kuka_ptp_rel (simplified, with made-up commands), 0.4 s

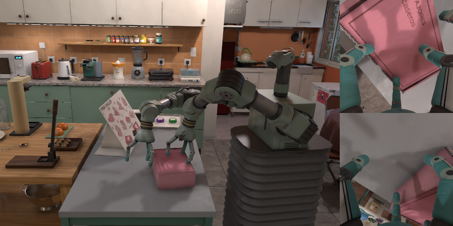R joints 92 12 -95 57 -105 82 20, 664 -24 67, 16 26 -95, -99 0 -17, 118, tips 0 -67 147, 58 34 147, -58 34 146. L joints 123 5 -127 105 -93 62 75, 490 7 98, 23 1 -97, 97 5 23, 98, tips 0 57 146, 50 -28 146, -49 -28 146. Torso joints 351. Base. Camera 718 1173 693, -14 -94 -31, -99 14 2

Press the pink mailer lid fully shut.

R: PTP_REL {A1 0.07, A2 0.17, A3 0.00, A4 0.46, A5 -0.09, A6 -0.06, A7 0.33}
R: GRIP(118.5)
L: PTP_REL {A1 2.29, A2 1.23, A3 2.35, A4 -2.81, A5 5.58, A6 4.53, A7 -7.99}
L: GRIP(98.1)
